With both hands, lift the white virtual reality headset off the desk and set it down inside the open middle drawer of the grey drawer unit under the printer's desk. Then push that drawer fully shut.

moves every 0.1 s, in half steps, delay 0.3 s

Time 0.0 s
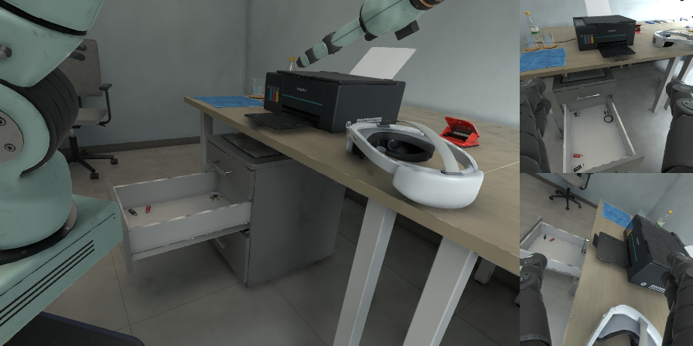C524 R539497408465539585577461550152t500408677i515590678m485590678e481440332 L367514476592528526529495404152t500592677i515409678m485409678e289434393

hold
R503504500497500500500t500504500i500497500m500497500 L512502504503502502500t500496500i500504500m500504500
R506508502493498502500t500507500i500493500m500493500 L529508512507506508500t500493500i500508500m500508500
R510514503489498502500t500509500i500490500m500490500 L548514516512510511500t500490500i500510500m500510500
R515518504486498502500t500510500i500490500m500490500 L563516520516512515500t500490500i500510500m500510500
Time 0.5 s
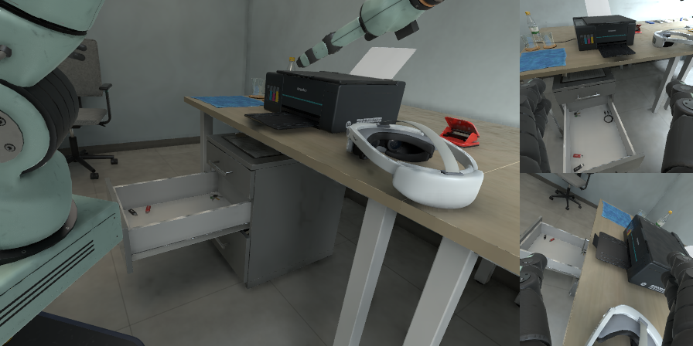C524 R539497408465539585577461550152t500408677i515590678m485590678e481440332 L367514476592528526529496404152t500592677i515410678m485410678e289434393

R516520502483498502500t500509499i500490499m500490499 L577518521521514519500t500491500i500510500m500510500
R520524503480498503500t500507499i500490499m500490499 L591520522523516520500t500493500i500510500m500510500
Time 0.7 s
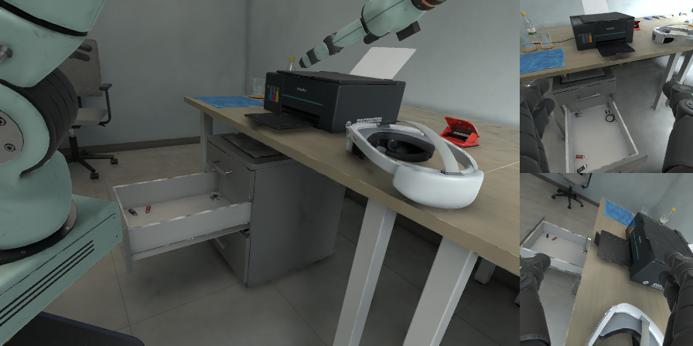C524 R540499408464542583577463552148t500414677i515584679m485584679e482441333 L371515477592531524526500403147t500586677i515416678m485416678e290434395

R523526503479500501500t500506500i500490500m500490500 L600520521525516519500t500494500i500510500m500510500
R525526504479502501500t500506500i500490500m500490500 L602518517527516518500t500494500i500510500m500510500
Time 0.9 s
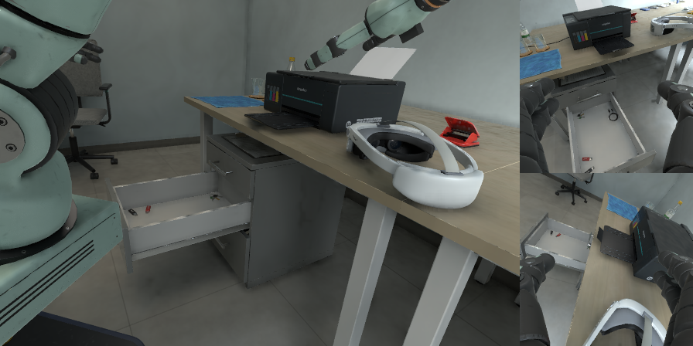C524 R541501408463546581577467554134t500421677i515577679m485577679e484442334 L378517479591534522521508402134t500579677i515423678m485423678e293435399

R526524502479502501500t500507500i500489500m500489500 L606514510527516518500t500493500i500511500m500511500
R529524502480502500500t500508500i500489500m500489500 L608514507527516518500t500493500i500511500m500511500
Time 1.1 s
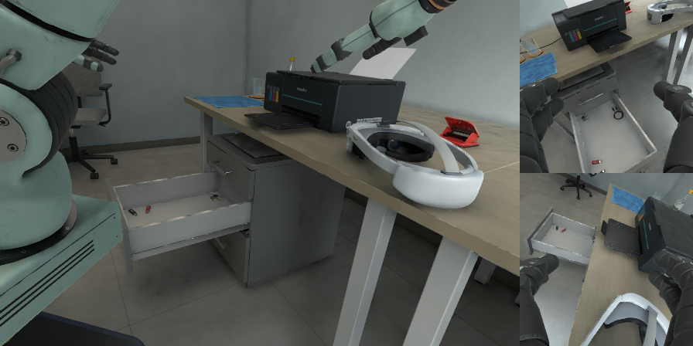C524 R544504409462551577577472557123t500425676i515570678m485570678e486444335 L389519482590539519513518402123t500575677i515429678m485429678e298436403

R528522499481504498500t500508500i500489500m500489500 L610512501526516515500t500492500i500511500m500511500
R528520499481504498500t500508500i500489500m500489500 L610510498526514512500t500492500i500511500m500511500
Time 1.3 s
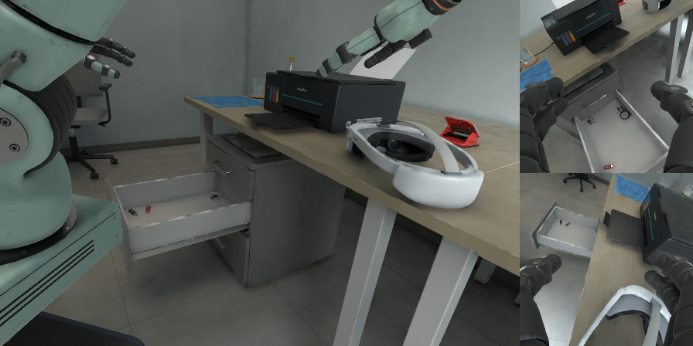C524 R546507409462557573578477559113t500429677i515564678m485564678e488445337 L400521483589543517505528404112t500571677i515435678m485435678e303437408

R530518500481506498500t500509500i500489500m500489500 L609508492526514512500t500492500i500511500m500511500
R533520500481506498500t500509500i500489500m500489500 L608506487524514511500t500491500i500511500m500511500e569510512
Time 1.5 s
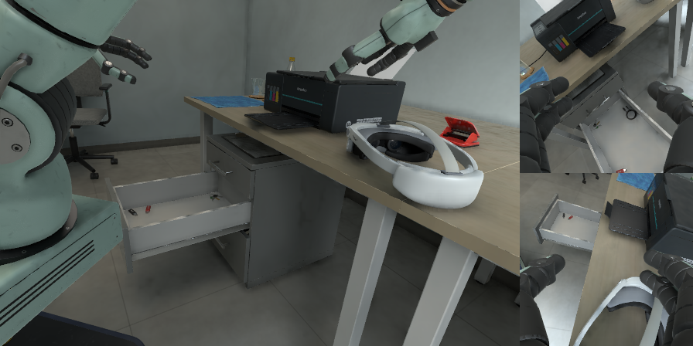C524 R550509409463562569578481560101t500434677i515557678m485557678e491447339 L412523484587547516497537407101t500566677i515442678m485442678e310438411

R531518499482506497500t500509500i500495500m500495500 L607506481526514509500t500491500i500505500m500505500e570510508
R531518499482508497500t500509500i500496500m500496500 L607506478527512508500t500491500i500504500m500504500
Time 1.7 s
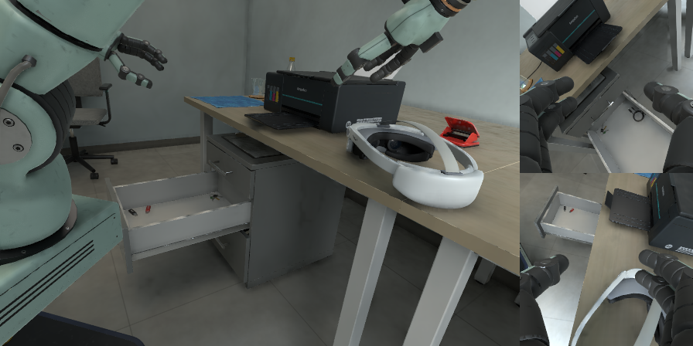C524 R553512408464567565579485560089t500439677i515551678m485551678e493449340 L424524483586549516490546412089t500561677i515449678m485449678e317440414

R532516497485510496500t500510500 L605504474525512507500t500491500
R534516498485510496500t500502500i500497500m500497500 L604502469522512507500t500500499
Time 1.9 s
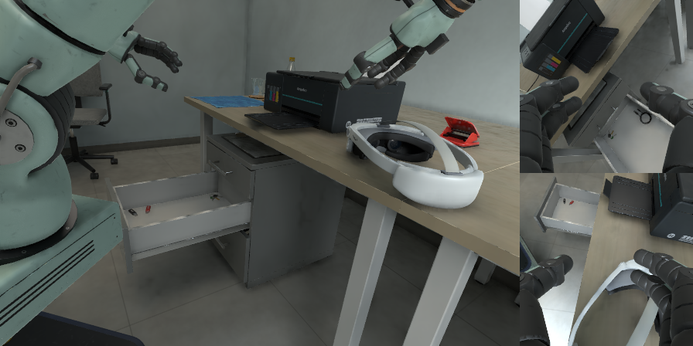C524 R556514408466572560580489559077t500445677i515544678m485544678e495451342 L435525481584551515483553417077t500556677i515456678m485456678e324441416

R534514498485510496500t500509499i500491499m500491499 L603502463522512507500t500494499i500507499m500507499
R535514497485510496500t500502500i500499500m500499500 L601502459522510504500t500498500i500501500m500501500
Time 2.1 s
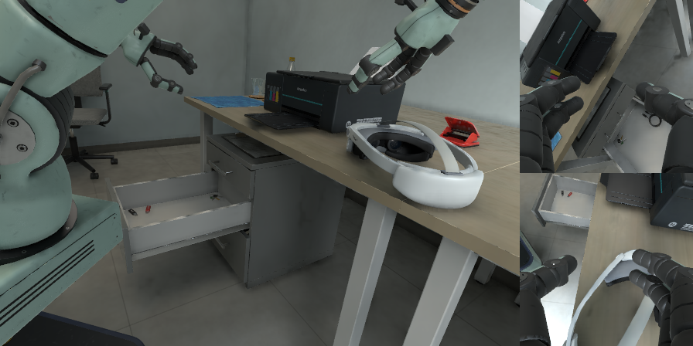C524 R560516408468576557582492557070t500451677i515543678m485543678e496453344 L447526479584552516477560423070t500550677i515457678m485457678e331442417

R535512497486510495500t500505500i500498500m500498500 L599502455522510504500t500495500i500499500
R535512497486510495500t500499500i500504500m500504500 L597502451522510504500e562516487
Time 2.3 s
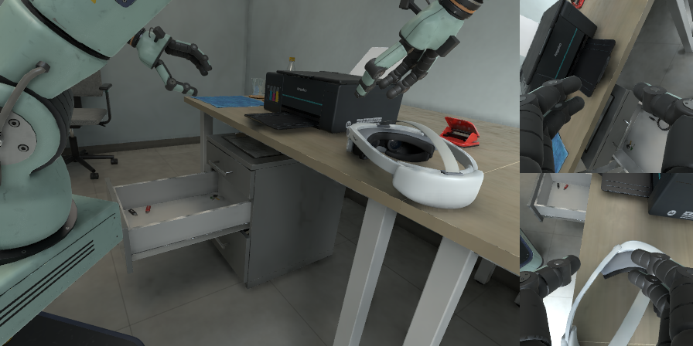C524 R564518408471579554584494554065t500453677i515541678m485541678e498454346 L458526475583553516472566430068t500549677i515458678m485458678e338444417

R535510497486512495500i500503500m500503500 L595502447522510504500e561518486
R536510495486514495500t500499500 L594504443520510503500e557520488
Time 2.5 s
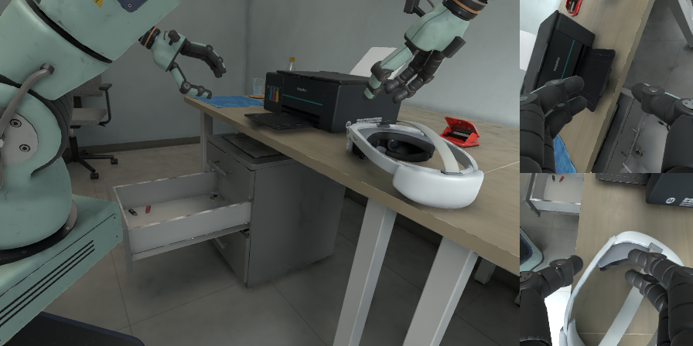C524 R568519407474583550586496551059t500457676i515538678m485538678e500457348 L469527471583553517468571437062t500545677i515460678m485460678e345445416

R538508493488514493500 L589502439520510503500e554522491
R538508493489514494500 L587502435520510503500e549524495
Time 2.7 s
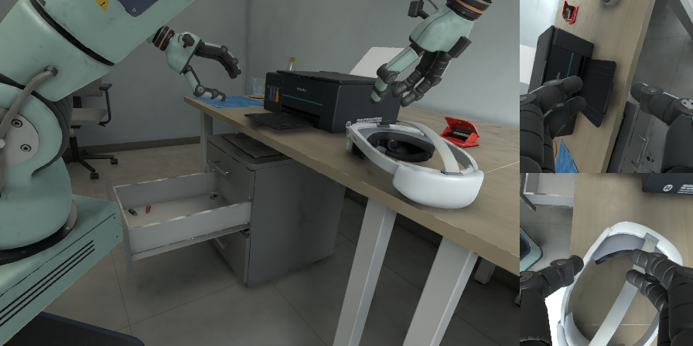C524 R572521407477585547588497548060t500457676i515540678m485540678e501459350 L480527465583553518464575444062t500544677i515459678m485459678e352447415

R538508493489514494500 L585502431519508502500e546530502
R538508493490514493500 L584504428519508502500e547532501
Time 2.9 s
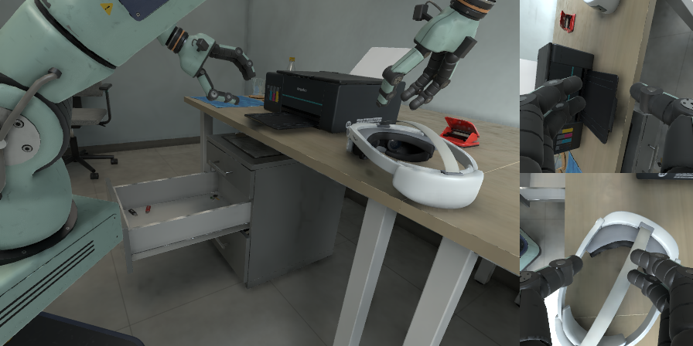C524 R576522406482588544590497543062t500457676i515541678m485541678e502461351 L490528458583553519461578451062t500543677i515459678m485459678e359449413

R538508493490516493500 L580506425519508502500e550532490
R539506492490516493500 L576506422519508502500e557528475
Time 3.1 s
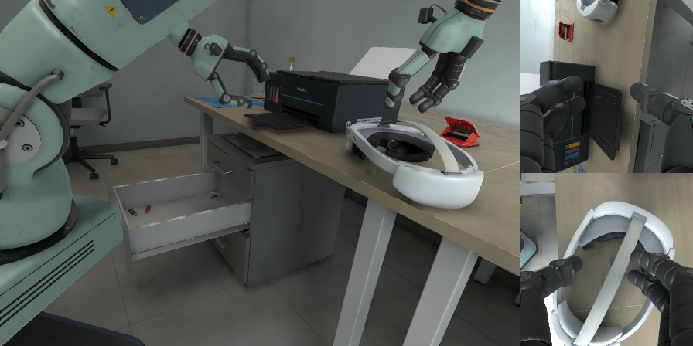C524 R580523405485590541592497538062t500457676i515541678m485541678e504463353 L499528451583552520458581459062t500543677i515459678m485459678e365452412

R540506490490516493500 L573506420517508500500e558524464
R540504490490518493500 L570508415517508500500e558524456
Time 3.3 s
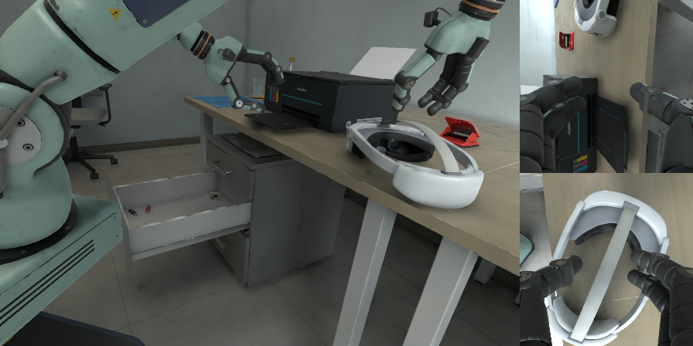C524 R584524404490592538594496534062t500457676i515541678m485541678e505465354 L508529443583552521456583466062t500543677i515459678m485459678e370455411

R538504489492518491500 L564512413519506502500e556524449
R538504489493518492500 L559514412518506503500e554524445
